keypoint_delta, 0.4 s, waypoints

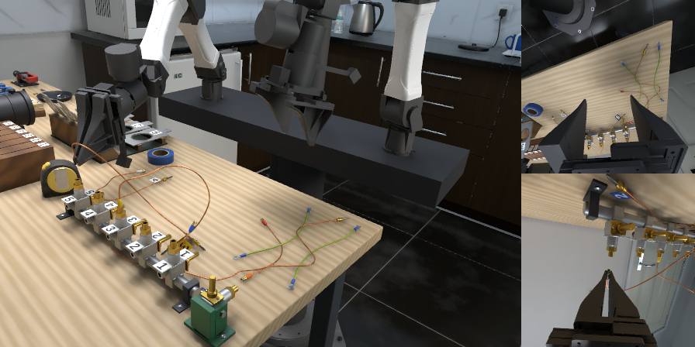R -291 305 662, -27 18 -95, 96 1 -28, 5. L 90 270 757, -18 97 -13, 57 0 -82, 75. Camera 419, 3 43 90, 100 -6 0

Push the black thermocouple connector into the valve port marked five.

R499499500504500499494500502 L500500499500501501499500501
